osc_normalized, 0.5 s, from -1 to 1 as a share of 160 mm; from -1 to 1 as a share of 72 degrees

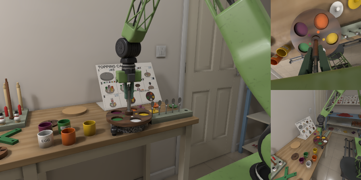R 647 170 131, 0 0 -100, -11 -99 0, 17. Base. Camera -107 529 376, 86 -45 -23, -46 -89 0

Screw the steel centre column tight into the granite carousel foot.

[0.000, 0.000, 0.000, 0.001, -0.001, -0.587, 1.00, 0.000, 0.000, 0.000]
